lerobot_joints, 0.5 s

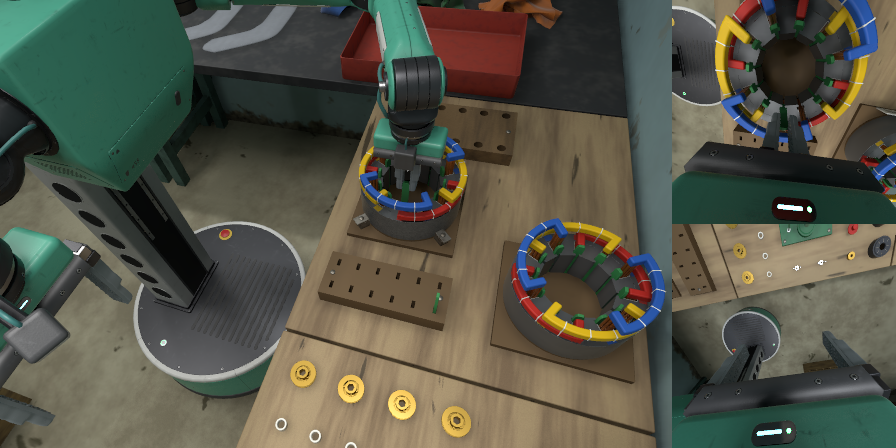R joints 10 123 5 127 -54 82 -147, 372 -397 361, 0 0 -100, 0 -100 0, 110. L joints 80 26 -82 96 -98 94 160, 584 67 144, -1 0 -100, 100 1 -1, 12. Torso joints 585. Base. Camera 679 -437 729, -26 53 -81, 94 32 -9
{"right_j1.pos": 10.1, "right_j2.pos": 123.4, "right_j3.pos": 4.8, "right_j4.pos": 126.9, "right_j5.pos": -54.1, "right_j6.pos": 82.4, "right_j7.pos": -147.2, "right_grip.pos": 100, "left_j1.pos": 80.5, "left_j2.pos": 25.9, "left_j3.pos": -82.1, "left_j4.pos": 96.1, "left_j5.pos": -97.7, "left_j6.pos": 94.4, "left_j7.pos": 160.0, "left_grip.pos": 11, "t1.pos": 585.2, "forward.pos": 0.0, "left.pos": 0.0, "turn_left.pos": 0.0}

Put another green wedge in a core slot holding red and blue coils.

{"right_j1.pos": 10.2, "right_j2.pos": 123.4, "right_j3.pos": 4.8, "right_j4.pos": 126.9, "right_j5.pos": -54.1, "right_j6.pos": 82.4, "right_j7.pos": -147.2, "right_grip.pos": 100, "left_j1.pos": 76.9, "left_j2.pos": 25.9, "left_j3.pos": -84.1, "left_j4.pos": 95.4, "left_j5.pos": -101.4, "left_j6.pos": 90.9, "left_j7.pos": 159.5, "left_grip.pos": 7, "t1.pos": 585.2, "forward.pos": 0.0, "left.pos": 0.0, "turn_left.pos": 0.0}
